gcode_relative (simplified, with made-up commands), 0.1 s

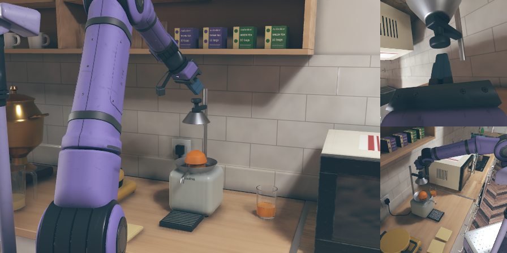R 690 504 428, 69 17 -70, -24 97 -1, 0. Camera 155 -695 539, 38 91 -18, 92 -39 1

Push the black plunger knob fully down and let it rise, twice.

G91 G1 X0.0 Y0.1 Z-1.5
